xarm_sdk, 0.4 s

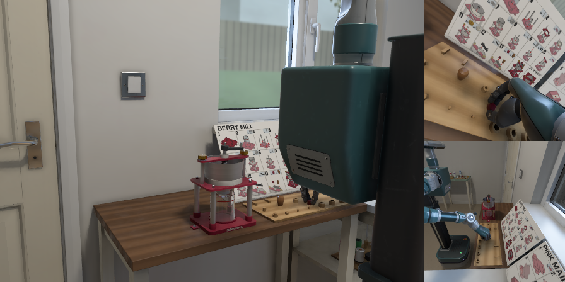R 468 -347 27, 1 0 -100, 99 -13 0, 15, tips 15 31 125, 24 59 126, 6 63 126, -10 40 66, -21 39 60. Base. Camera -410 549 445, 86 -49 -18, -49 -87 2
arm.set_servo_cartesian([468.0, -347.2, 26.7, 179.7, -0.2, 82.6])
arm.set_gripper_position(132)
arm.move_thumb(15.3, 30.9, 124.8)
arm.move_index(24.4, 59.1, 126.3)
arm.move_middle(5.9, 62.6, 125.9)
arm.move_ring(-9.6, 40.4, 65.6)
arm.move_little(-21.3, 39.1, 59.8)
base.move(0.0, 0.0, 0.0)

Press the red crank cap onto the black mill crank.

arm.set_servo_cartesian([468.1, -347.2, 26.6, 179.7, -0.2, 82.6])
arm.set_gripper_position(0)
arm.move_thumb(16.0, 38.2, 123.2)
arm.move_index(23.0, 51.5, 124.8)
arm.move_middle(5.9, 58.0, 125.1)
arm.move_ring(-9.6, 40.1, 65.9)
arm.move_little(-21.1, 39.2, 59.3)
